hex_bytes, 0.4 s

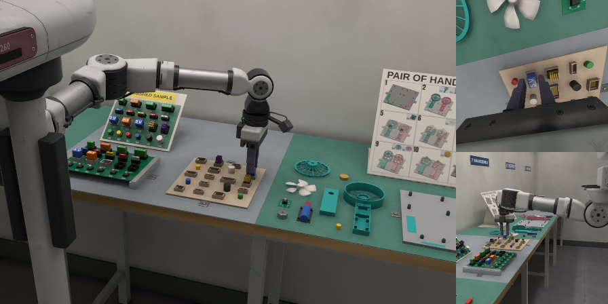R 90 585 1203, -1 100 -1, -28 -1 -96, 25. Camera 1427, 2 41 91, 100 -5 0

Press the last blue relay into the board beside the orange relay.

807801851800800800FFF
